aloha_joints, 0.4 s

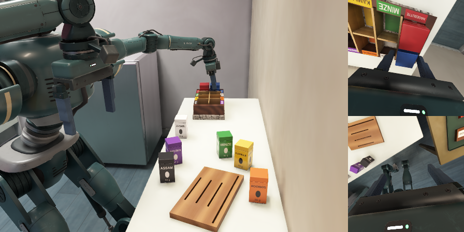R joints 130 50 -103 114 -59 97 -117, 366 -199 331, 0 0 -100, 0 -100 0, 110. L joints 107 93 -117 49 -80 73 -27, 280 777 105, 15 6 -99, -32 95 1, 61. Torso joints 314. Base. Camera 775 -619 557, -43 82 -39, 89 45 -5
[1.874, 1.632, -2.043, 0.847, -1.403, 1.278, -0.475, 0.56, 2.273, 0.877, -1.791, 1.992, -1.035, 1.692, -2.044, 1.00, 0.314, 0.000, 0.000, 0.000]

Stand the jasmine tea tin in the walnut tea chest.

[2.025, 1.762, -1.930, 1.135, -1.647, 1.471, -0.447, 0.61, 2.275, 0.877, -1.790, 1.990, -1.033, 1.695, -2.045, 1.00, 0.312, 0.000, 0.000, 0.000]
